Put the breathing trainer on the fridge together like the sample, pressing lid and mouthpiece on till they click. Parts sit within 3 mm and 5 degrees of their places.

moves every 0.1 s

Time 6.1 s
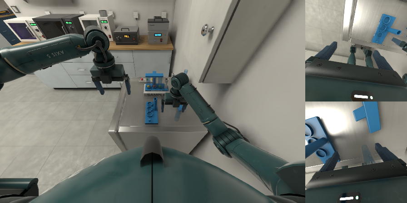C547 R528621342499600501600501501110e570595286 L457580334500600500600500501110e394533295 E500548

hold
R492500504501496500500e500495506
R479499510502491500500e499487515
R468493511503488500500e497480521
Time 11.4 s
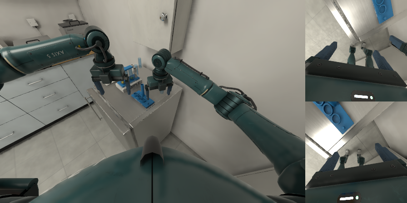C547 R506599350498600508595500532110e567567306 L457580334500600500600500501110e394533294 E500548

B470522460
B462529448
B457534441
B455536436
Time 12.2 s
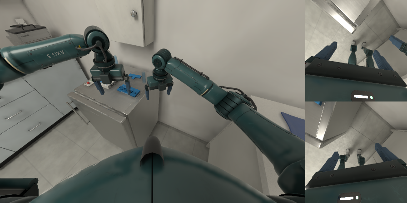C547 R506598350498600508595500532110e568567307 L457580334500600500600500501110e394533295 E500548

B479515471
B490508486
B498503495
B502504495
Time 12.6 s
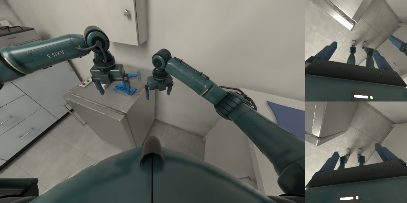C547 R506598350498600508595500532110e567567307 L457580334500600500600500501110e394533295 E500548

B502509490
B502515483
B503520478
B504524474
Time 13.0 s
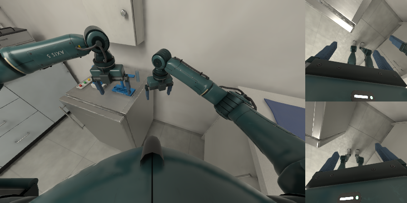C547 R506599350498600508595500532110e567567307 L457580334500600500600500501110e394533295 E500548

B504528470
B505531466
B506533463
B506535461
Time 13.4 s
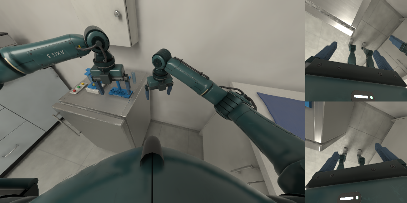C547 R506598350498600508595500532110e567567307 L457580334500600500600500501110e394533295 E500548

B506537460
B507538459
B507538458
B507537458
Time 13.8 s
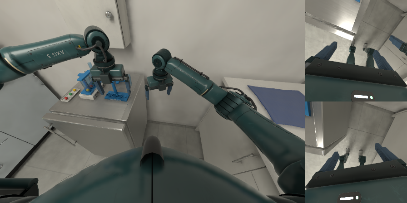C547 R506599350498600508595500532110e567567306 L457580334500600500600500501110e394533295 E500548

B507537459
B507535461
B506533463
B505530466
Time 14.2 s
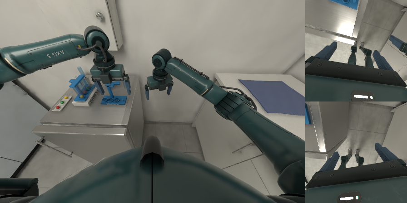C547 R506599350498600508595500532110e568567306 L457580334500600500600500501110e394533295 E500548

B505527470
B504524474
B503520479
B502515484
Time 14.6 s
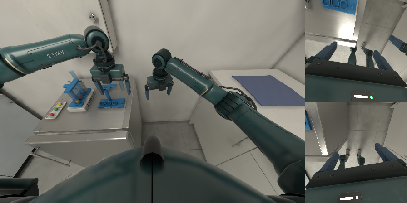C547 R506599350498600508595500532110e567567306 L457580334500600500600500501110e394533295 E500548

B502510489
B501506494
B500503496
B498504495
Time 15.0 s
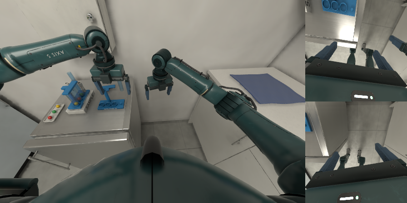C547 R506599350498600508595500532110e567567306 L457580334500600500600500501110e394533295 E500548

B497509489
B495515483
B494520478
B492524473
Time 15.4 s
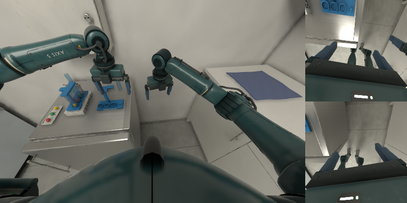C547 R506599350498600508595500532110e567567306 L457580334500600500600500501110e394533295 E500548

B491528468
B490532464
B489534462
B489536459
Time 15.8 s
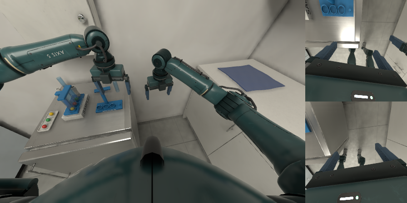C547 R506599350498600508595500532110e567567306 L457580334500600500600500501110e394533295 E500548

B488537457
B488538456
B488538457
B489538458
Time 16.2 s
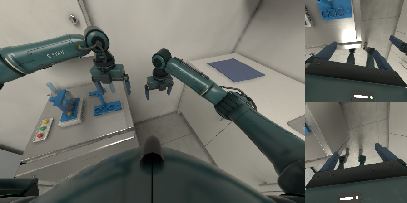C547 R506599350498600508595500532110e567567306 L457580334500600500600500501110e394533295 E500548

B489536459
B489534462
B490531465
B491528469
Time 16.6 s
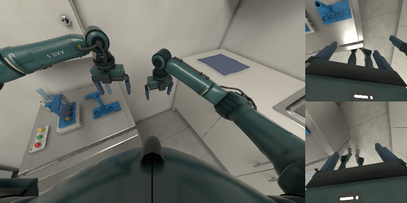C547 R506599350498600508595500532110e567567305 L457580334500600500600500501110e394533296 E500548

B493523473
B494519478
B495514483
B496510489
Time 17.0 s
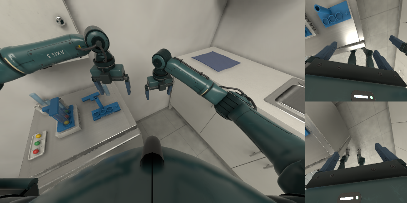C547 R506599350498600508595500532110e567567306 L457580334500600500600500501110e394533295 E500548

B498505495
B498503495
B493507488
B486514478
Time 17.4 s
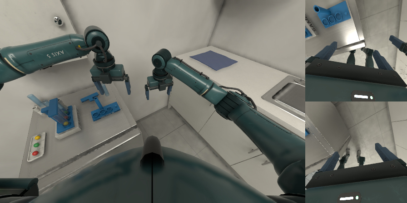C547 R506599350497600508595500532110e567567304 L457580334500600500600500501110e393533294 E500548

B479521468
B475526460
B471531453
B468534448
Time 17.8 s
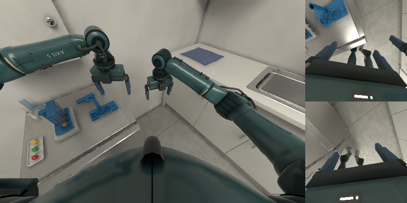C547 R506599350497600508595500532110e567567306 L457580334500600500600500501110e394533295 E500548

B465537444
B464538442
B465538442
B467536444
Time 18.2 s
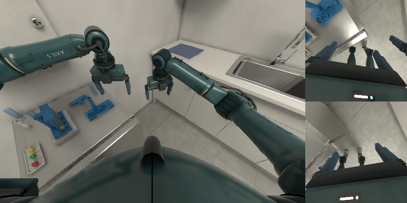C547 R506598350498600508595500532110e567567307 L457580334500600500600500501110e394533295 E500548

B469533448
B472530454
B476525461
B481519470
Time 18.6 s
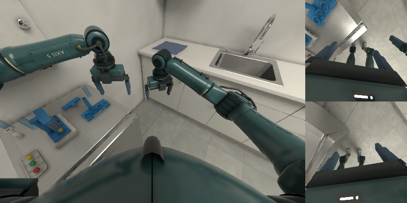C547 R506598350498600508595500532110e567567307 L457580334500600500600500501110e394533295 E500548

B487513479
B493507489
hold
hold
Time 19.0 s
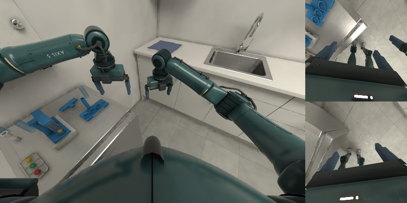C547 R506599350498600508595500532110e567567306 L457580334500600500600500501110e394533295 E500548

hold
hold
hold
E503499
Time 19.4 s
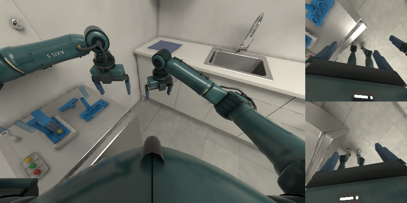C547 R506599350498600508595500532110e567567306 L457580334500600500600500501110e394533295 E500548

E519495
E549489
E583481
E613474
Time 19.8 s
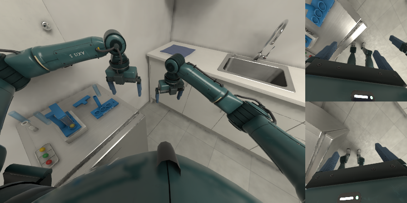C545 R525599347499600508599500516110e579568294 L474580339500600500599500485110e406534310 E509545

E630469
E632469
E618472
E590479
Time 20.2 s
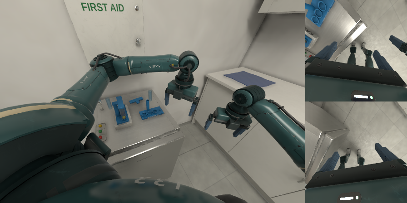C538 R582602315504600508593500463110e601571242 L535583335500600500577500436110e462537346 E540538

E554487
hold
hold
hold
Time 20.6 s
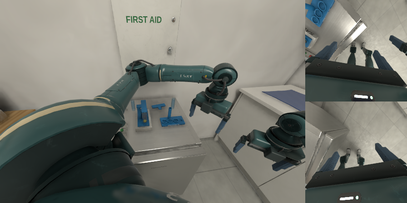C535 R597603298505600507584500447110e602572223 L554584326500600500563500423110e484538350 E551536

hold
hold
hold
L488505502500497500500
L474510505500493500500
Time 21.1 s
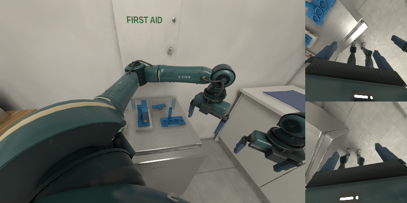C535 R597603298505600507584500446110e602572223 L551586327500600500566500424110e482538351 E551536

L461515508500489500500
L455518510500487500500
L453519510500487500500
L453519510500487500500
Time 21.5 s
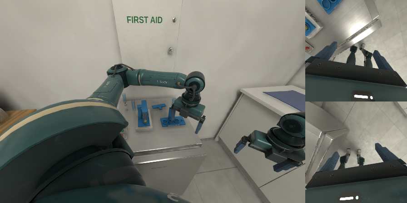C535 R597603298505600507584500446110e602572223 L532593331500600500578500438110e464542352 E551536

L452519509500486500500
L452519509499486500460
L452519510499487501460
L452519510500487501460
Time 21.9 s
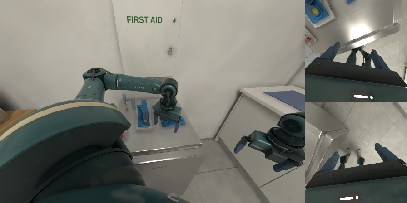C535 R597603298505600507584500446110e602572223 L512601334500600500589500455090e441544348 E551536

L453519510500487500460
L453518510500487500464
L452519510500487501500
L452519509500486501500
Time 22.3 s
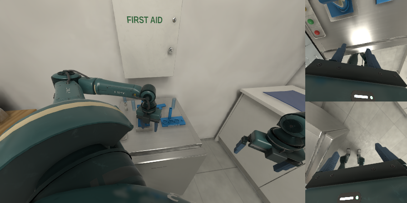C535 R597603298505600507584500446110e602572223 L492609338500600500596500473054e420542336 E551536

L452519509500486500500
L452518510500487500500e466492465
L452518510500487500500e471492465
L453519510500487500500e474491466
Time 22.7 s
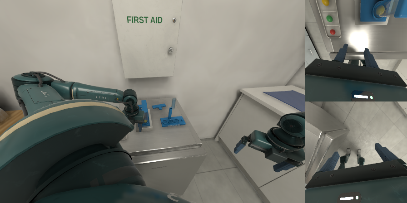C535 R597603298505600507584500446110e602572223 L471617342500600500600500493050e405539321 E551536

L452519509500486501500e481492470
L454518509500487500500e484492472
L459516508500489500500e488494477
L467513507500491500500
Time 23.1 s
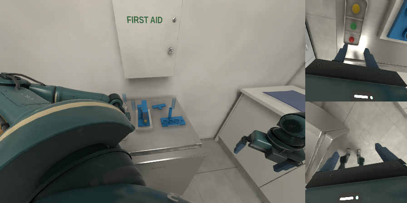C535 R597603298505600507584500446110e602572223 L453624346500600499599500510050e398535310 E551536

L482507504
L494502501500498501500
hold
hold
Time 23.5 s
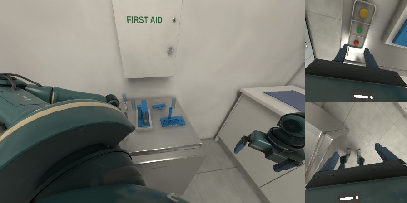C535 R597603298505600507584500446110e602572223 L450625346500600499599500514050e397534308 E551536

hold
hold
L500509501500500500482
L499518502
L498522502
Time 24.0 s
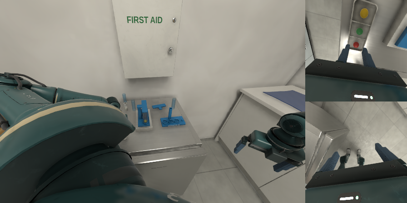C535 R597603298505600507584500446110e602572223 L450630347500600499599500514034e398535310 E551536

L499521501
L500517500
L500513500e502505505
L500507500
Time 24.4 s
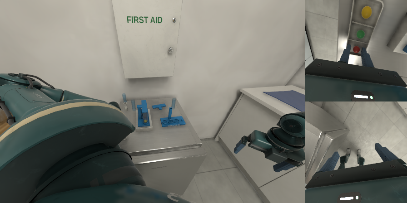C535 R597603298505600507584500446110e602572223 L450637347500600499599500514032e400537314 E551536

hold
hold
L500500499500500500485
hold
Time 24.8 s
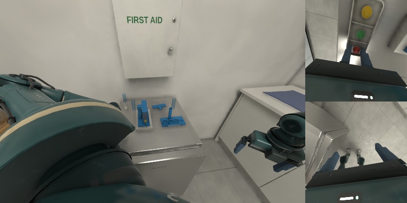C535 R597603298505600507584500446110e602572223 L450637347500600499599500514022e400537314 E551536

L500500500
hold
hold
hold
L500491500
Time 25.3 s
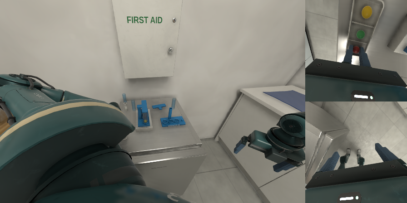C535 R597603298505600507584500446110e602572223 L450637347500600499599500514020e400537314 E551536

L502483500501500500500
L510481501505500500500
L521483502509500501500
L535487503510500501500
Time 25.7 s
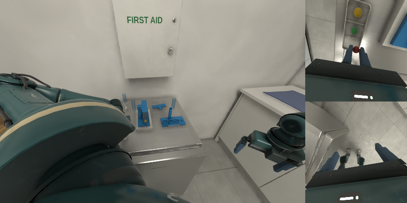C535 R597603298505600507584500446110e602572223 L456629347499600508599500514021e399536312 E551536

L546491503509500501505
L552493503507500501500
L552494503506500501500
L551495504506500501500
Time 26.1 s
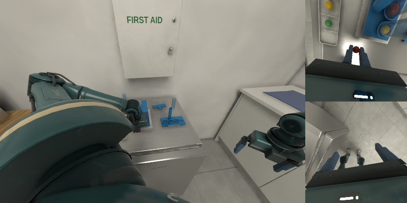C535 R597603298505600507584500446110e602572223 L480626349497598520599500514020e414542331 E551536

L551496507505500500500
L551497511505500500500
L550497514505500500500
L548497519505500500500
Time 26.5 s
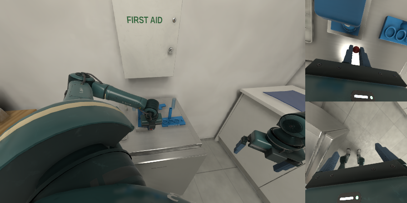C535 R597603298505600507584500446110e602572223 L498625354496597526599500514020e428546341 E551536

L545497523504500500500e545505521
L544498527504501501500e545502518
L543499530505501501500e544500515
L542499531506500500500e543502511
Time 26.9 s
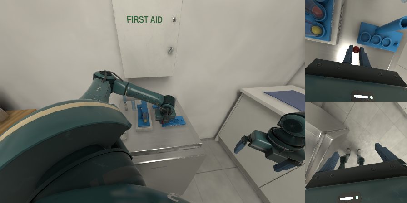C535 R597603298505600507584500446110e602571223 L517624366495595532599500513020e447546350 E551536

L540498531506500500500e539505507
L534498527506500500500e536503505
L527499522506500500500e529502503
L515499513e515503501
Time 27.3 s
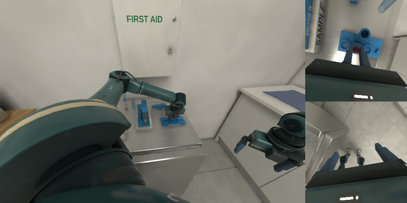C535 R597603298505600507584500446110e602571223 L530623377495592539599500514020e462548352 E551536

L505499504
L499500500501500500500
hold
L500501500
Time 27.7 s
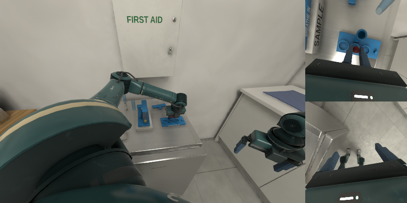C535 R597603298505600507584500446110e602571223 L531624377495591540599500514020e463548352 E551536

L500502500
L499508500
L497514500
L498515500
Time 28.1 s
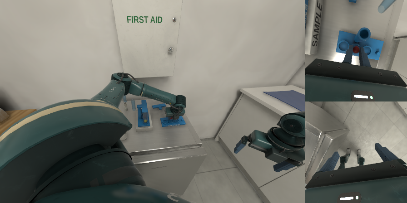C535 R597603298505600507584500446110e602571223 L530628377494591540599500514020e464550352 E551536

L499512500
L500511499
L500509500
L500505500
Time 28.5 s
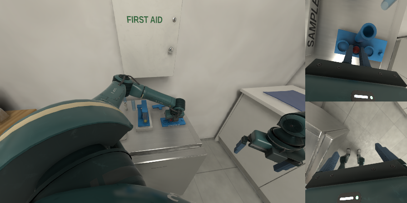C535 R597603298505600507584500446110e602571223 L530632377494591540599500514020e465552352 E551536

L500502500
hold
hold
L500500500500500500515
L500500500500500500508
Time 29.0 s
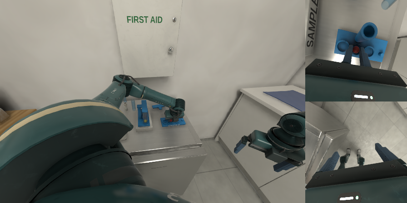C535 R597603298505600507584500446110e602571223 L530632377495591540599500514026e465552352 E551536

hold
hold
hold
hold
L500488500
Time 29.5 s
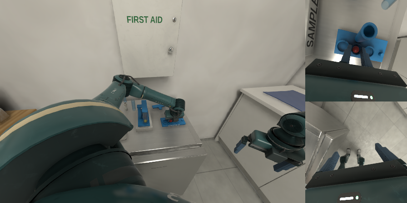C535 R597603298505600507584500446110e602571223 L530632377495591540599500514028e465552352 E551536

L498476498499500500500
L485474489497496499500
L468481479495491498500
L458487473494489497500
